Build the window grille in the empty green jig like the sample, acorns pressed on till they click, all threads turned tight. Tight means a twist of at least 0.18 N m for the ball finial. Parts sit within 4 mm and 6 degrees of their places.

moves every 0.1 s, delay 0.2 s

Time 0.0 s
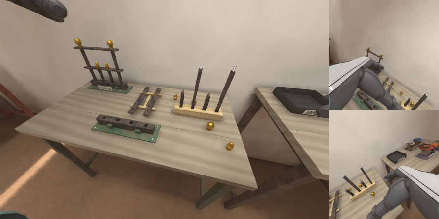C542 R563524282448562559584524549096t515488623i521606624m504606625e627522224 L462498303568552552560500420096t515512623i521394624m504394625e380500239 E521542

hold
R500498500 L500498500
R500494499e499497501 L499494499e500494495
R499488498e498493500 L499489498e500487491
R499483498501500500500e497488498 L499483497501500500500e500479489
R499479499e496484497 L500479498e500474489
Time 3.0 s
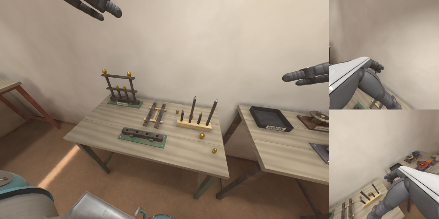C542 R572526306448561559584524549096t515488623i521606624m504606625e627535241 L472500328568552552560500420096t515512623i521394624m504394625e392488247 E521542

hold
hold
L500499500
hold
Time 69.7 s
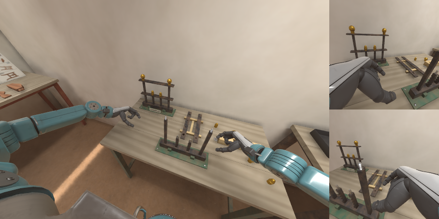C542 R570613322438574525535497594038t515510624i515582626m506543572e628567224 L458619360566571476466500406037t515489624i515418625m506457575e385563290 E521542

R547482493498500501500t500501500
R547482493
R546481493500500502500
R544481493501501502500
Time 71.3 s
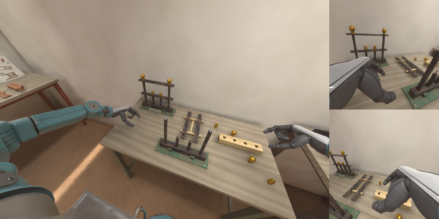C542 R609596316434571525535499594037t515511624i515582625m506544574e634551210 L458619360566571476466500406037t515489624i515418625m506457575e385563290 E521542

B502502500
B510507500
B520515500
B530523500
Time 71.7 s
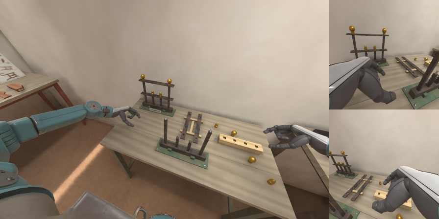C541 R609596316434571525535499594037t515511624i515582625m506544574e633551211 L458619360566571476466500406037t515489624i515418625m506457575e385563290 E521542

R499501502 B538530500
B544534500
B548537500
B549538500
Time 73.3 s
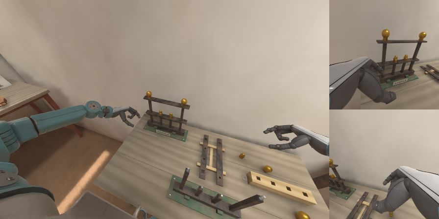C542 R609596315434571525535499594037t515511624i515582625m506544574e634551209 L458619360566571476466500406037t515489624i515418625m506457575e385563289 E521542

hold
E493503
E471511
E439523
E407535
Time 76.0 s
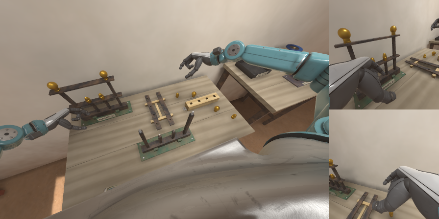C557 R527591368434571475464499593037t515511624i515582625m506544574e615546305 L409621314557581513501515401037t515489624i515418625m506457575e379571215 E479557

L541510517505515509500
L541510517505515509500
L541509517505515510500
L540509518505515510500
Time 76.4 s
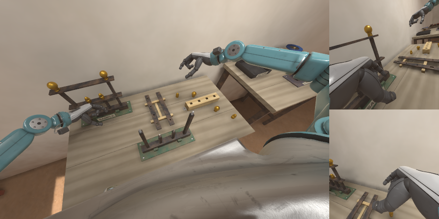C557 R527591368434571475464499593037t515511624i515582625m506544574e615546305 L426626321548588507477520405037t515489624i515418625m506457575e384576228 E479557

L540510517505515510500
L540510517505515509500
L540510517505515510500
L540510517504515510500e524501534
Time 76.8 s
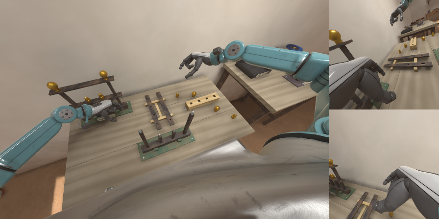C557 R527591368434571475464499593037t515511624i515582625m506544574e615546305 L443630328536593504453522414037t515489624i515418625m506457575e392580241 E479557

L540510516504514510500e525499533
L538510516505514510500
L537510515505515510500
L535510514505515510500
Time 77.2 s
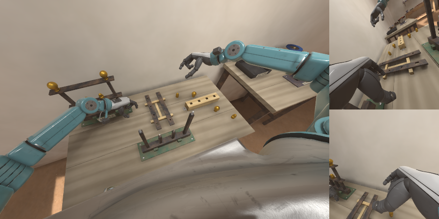C557 R527591368434571475464499593037t515511624i515582625m506544574e615546305 L459634335523597503433518428037t515489624i515418625m506457575e403581255 E479557

L533510513505514511500
L530509512505514511500
L528510511505514511500
L522509509504513510500
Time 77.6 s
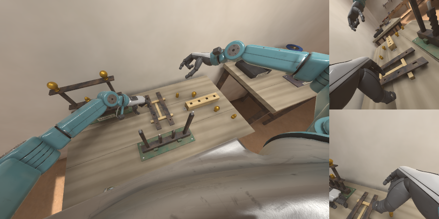C557 R527591368434571475464499593037t515511624i515582625m506544574e615546305 L473639341509599507417511445037t515489624i515418625m506457575e417580266 E479557

L517508507503511508500
L511505505503507506500
L507503503502504504500
L502502501501502502500
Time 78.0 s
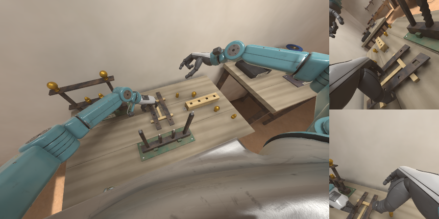C557 R527591368434571475464499593037t515511624i515582625m506544574e615546305 L481643345497599511408502461037t515489624i515418625m506457575e427578272 E479557

hold
hold
hold
L500502500t500498500i500503500
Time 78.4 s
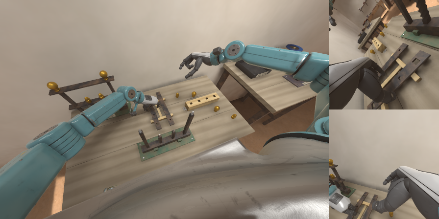C557 R527591368434571475464499593037t515511624i515582625m506544574e615546305 L482643346495599513407500464037t515489624i515418625m506457575e428577273 E479557

L500505501t500495500i500505500
L500509501i500505500
L499512502t500496500i500505500
L499514502t500496500i500505500
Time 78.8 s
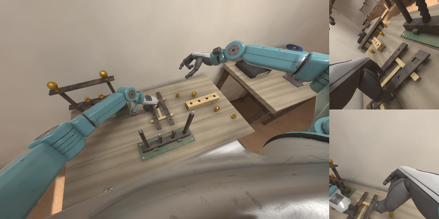C557 R527591368434571475464499593037t515511624i515582625m506544574e615546305 L482645346495599513407500463031t515485624i515422625m506457575e430578273 E479557

L499514502e508499502
L499511501t500496500i500504500e505498503
L499506501t500496500i500504500e503498502
Lt500496500i500504500e502499501
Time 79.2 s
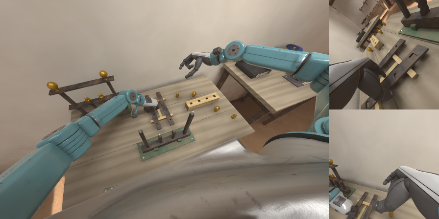C557 R527591368434571475464499593037t515511624i515582625m506544574e615546305 L481651347495599513407500463025t515481624i515427625m506457575e433578273 E479557

L500501500t500496500i500504500
Lt500496500i500504500
Lt500496500i500504500
Lt499496500i499504500
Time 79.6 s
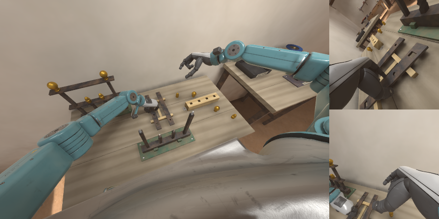C557 R527591368434571475464499593037t515511624i515582625m506544574e615546305 L481651347495599513407500463018t516477624i516431625m506457575e434578274 E479557

Lt499496500i499499500
Lt500497499i500504499m500500499
Lt501489497i502513497m500500497
Lt502481494i503521493
Lt502478493i503523492m500500497
Lt502478493i503523492m500500497
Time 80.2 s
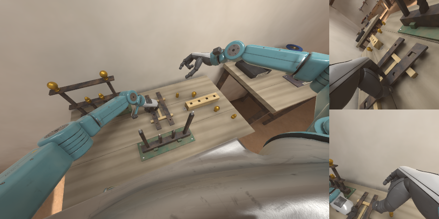C557 R527591368434571475464499593037t515511624i515582625m506544574e615546305 L481652347495599513407500463013t515473624i515434625m506456572e434578273 E479557

L499499500m500500497
L500497500m500500497
L500494501m500500497
L500490501e492494502
L500485500500499499500t502477493m500500497e487492503
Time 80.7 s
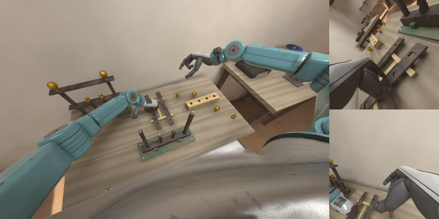C557 R527591368434571475464499593037t515511624i515582625m506544574e615546304 L481651346495599513407500463013t516473624i515434625m506456568e433578273 E479557

L501480500500497499500
L501474500500495500500m500500497
L502472500500493500500
L502471500500490500500
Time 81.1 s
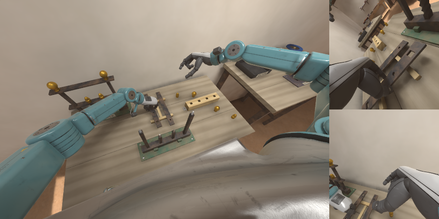C557 R527591368434571475464499593037t515511624i515582625m506544574e615546304 L481643347495599513408500460013t516473624i515434625m506456565e427574274 E479557

L502471500500487500500t501478493m500499499
L502471500500485500500
L503472499500483500500
L503473499499482500500
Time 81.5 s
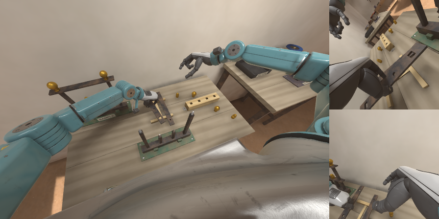C557 R527591368434571475464499593037t515511624i515582625m506544574e615546304 L482632347492599512417500445013t516473624i515434625m506456563e421569275 E479557

L503473499499482499500
L503473499500482499500
L503473499500482500500e500490504
L503474499500482500500e501487506
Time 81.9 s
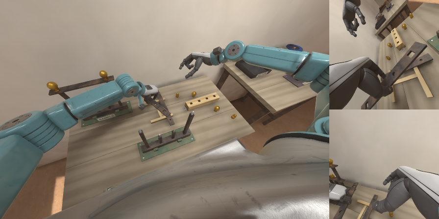C557 R527591368434571475464499593037t515511624i515582625m506544574e615546304 L483621346490599509434500425013t515473624i515434625m506455563e418566275 E479557

L503475498500482500500e502486507
L502476498500482500500e504489506
L501476499500483500500e506490506
L501476499500483500500e507491506
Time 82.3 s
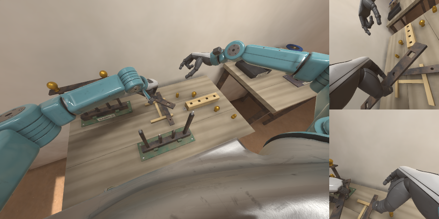C557 R527591368434571475464499593037t515511624i515582625m506544574e615546304 L484611345488599506455500410013t515473624i515434625m506455563e419561278 E479557

L500476499500483500500e508490506
L498475499500482500500e509490506
L496476499500482500500e509489506
L495476500500483501500e509488506
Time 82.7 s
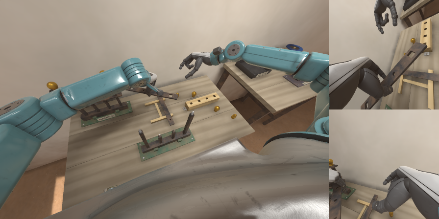C557 R527591368434571475464499593037t515511624i515582625m506544574e615546304 L483601345487599503480500402013t515473624i515434625m506455563e422558280 E479557

L492475502500483501500e508487506
L490475503500483500500e507487506
L488474503500482500500e506487505
L487475504500483500500e506486505
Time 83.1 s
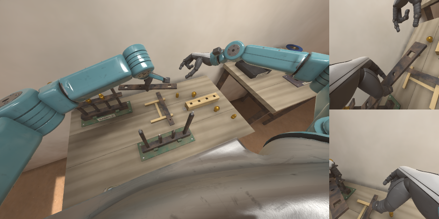C557 R527591368434571475464499593037t515511624i515582625m506544574e615546305 L480592345486599500505500400013t515473624i515434625m506455563e426553283 E479557

L487476504500484500500
L488479504500487501500
L489483503500489501500
L492487502500492500500e501486502
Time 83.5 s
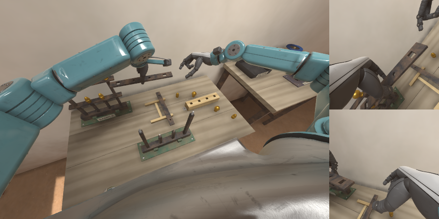C557 R527591368434571475464499593037t515511624i515582625m506544574e615546304 L475582347487599496527500404013t515473624i515434625m506455563e428547284 E479557

L495492501500495500500e499485501
L497495501e499489501
L499497500500499500500
L500498500
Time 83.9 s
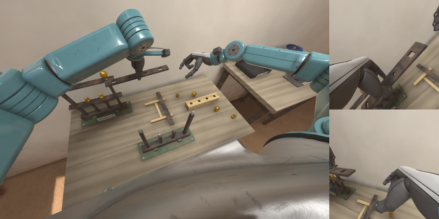C557 R527591368434571475464499593037t515511624i515582625m506544574e615546305 L472579348487599496535500406013t515473624i515434625m506455563e428543285 E479557

hold
hold
hold
hold
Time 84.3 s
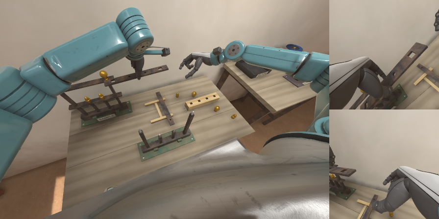C557 R527591368434571475464499593037t515511624i515582625m506544574e615546304 L472579348487599495536500407013t515473624i515434625m506455563e428542285 E479557

B497499500
B488497500
B475495500
B462492500
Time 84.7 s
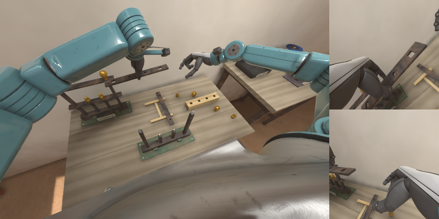C557 R527591368435571475464500593037t515511624i515582625m506544574e615546304 L473579347487599495536500407013t515473624i515434625m506455563e428542284 E479557

B452489500
B445488500
B441487500
B440487500
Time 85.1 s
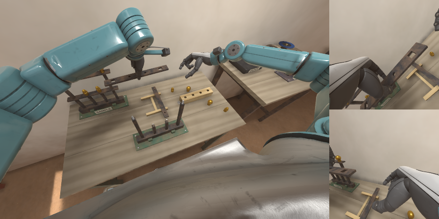C557 R527591368434571475464499593037t515511624i515582625m506544574e615546304 L472579348487599495536500407013t515473624i515434625m506455563e428542285 E479557

B442488500
B447489500
B455490501
B465492501
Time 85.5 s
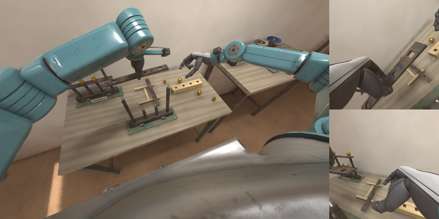C557 R527591369434571475464499593037t515511624i515582625m506544574e615546305 L472578348487599495536500407013t515473624i515434625m506455563e428543285 E479557

B477495500
B489498500
hold
hold
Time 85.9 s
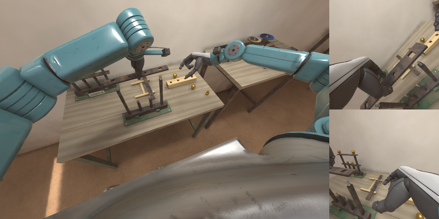C557 R527591369434571476464499593037t515511624i515582625m506544574e614546305 L472578348487599496536501407013t515473624i515434625m506455563e428543286 E479557

Lt500478493
hold
hold
hold
